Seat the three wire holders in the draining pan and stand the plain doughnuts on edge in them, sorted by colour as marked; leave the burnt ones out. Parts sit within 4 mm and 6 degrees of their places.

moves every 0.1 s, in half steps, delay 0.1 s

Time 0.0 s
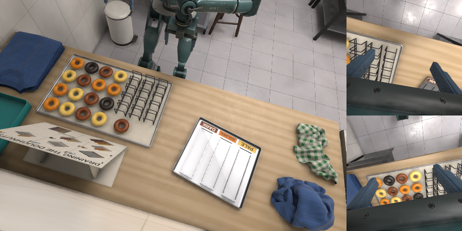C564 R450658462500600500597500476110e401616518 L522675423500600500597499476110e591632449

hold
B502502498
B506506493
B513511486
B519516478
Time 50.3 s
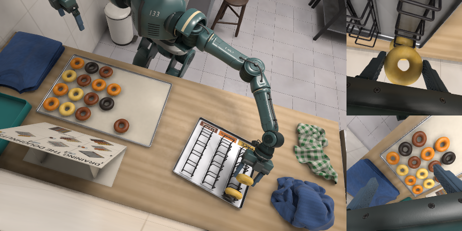C564 R406658431500600500579500438110e383616501 L594712279470574440589500455070e598663386

L492536494
L495544493
L500546497
L500542500
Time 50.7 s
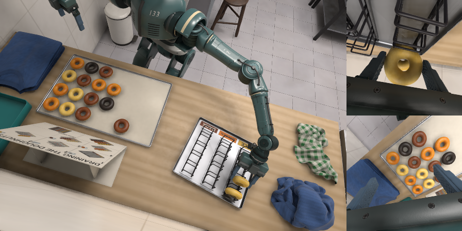C564 R406658431500600500579500438110e383616501 L593721278469574440589500455070e596663383

L500534500
L500524500500500500516
L500514500
hold
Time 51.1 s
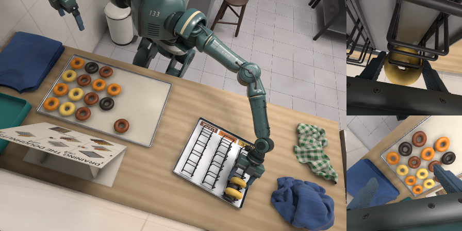C564 R406658431500600500579500438110e383616501 L593727278469573439589500455079e594664381

hold
hold
hold
L500486500
L500468500
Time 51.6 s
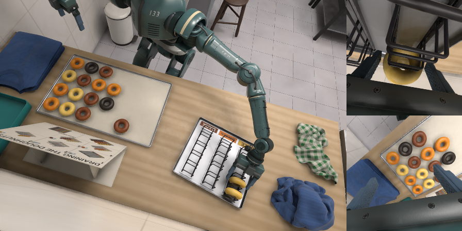C564 R406658431500600500579500438110e383616501 L593726278469574440589500455086e594664382

L500442500
L497422503
L489420507500506497500
L471430512496512492500
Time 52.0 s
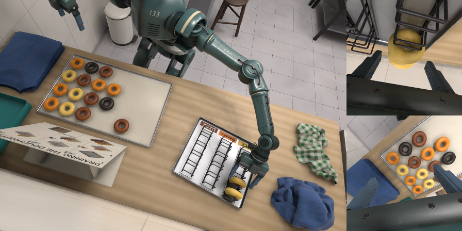C564 R406658431500600500579500438110e383616501 L593713278469574440589499454086e598662385

L438450524492526485500
Re498500499 L408468538485538477500e525504536
L392486545482544472500
L382496547482548472500
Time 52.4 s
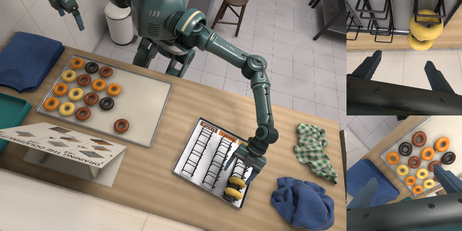C564 R406658431500600500579500438110e383616501 L577703284467573441576483437086e603663393

L380504550480550471500
L381506549479548472500
L381506549479548472500
L378508549479550472500
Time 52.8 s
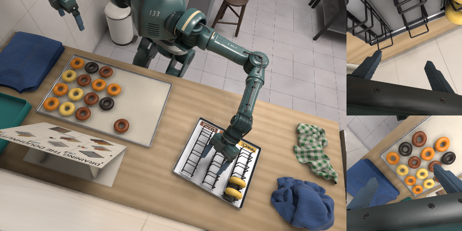C564 R406658431500600500579500438110e383616501 L551703295462572443542458419086e603662394

L381508549479548472500
L381508549478548474500
L381506549478548474500
L381506549478548474500
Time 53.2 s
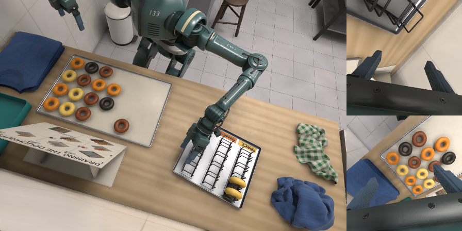C564 R406658431500600500579500438110e383616501 L524705305456572446500440420086e600661388

L380506550475548474500
L381506549474548475500
L382506547474548475500e444502443
L381508549474546475500e435500438
